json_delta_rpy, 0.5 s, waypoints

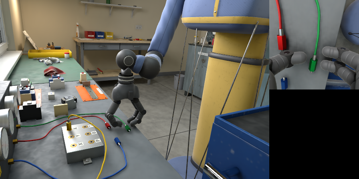R 601 45 11, 1 6 -100, -100 5 0, 28, tips 0 -26 158, 15 25 160, -15 24 160. Camera 933 647 391, -49 -81 -31, -86 51 5

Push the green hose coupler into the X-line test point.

{"arm": {"position": {"x": 0.3, "y": -0.1, "z": -8.2}, "rotation": {"roll": -0.1, "pitch": 0.2, "yaw": 0.1}, "grip": 0.19, "thumb": {"thumb_x": 0.0, "thumb_y": -0.5, "thumb_z": 0.0}, "index": {"index_x": 0.0, "index_y": 0.2, "index_z": -0.1}, "middle": {"middle_x": 0.0, "middle_y": -0.2, "middle_z": -0.1}}}
